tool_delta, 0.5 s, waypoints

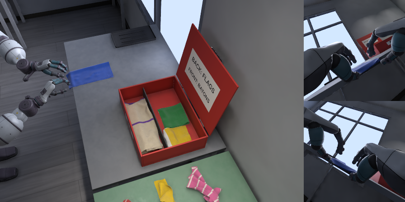R -547 1242 1113, 66 50 57, 38 -87 32, 38, tips 21 29 153, 30 87 154, 6 87 154. L -582 1231 1221, 84 53 -6, -53 85 3, 38, tips 21 -29 153, 30 -87 155, 5 -88 154. Base. Camera 1254, 0 78 63, 100 0 0

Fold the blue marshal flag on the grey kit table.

R500500500500500500501t500500500i500500500 L499509507504498501501t500500500m500500501 B500500500
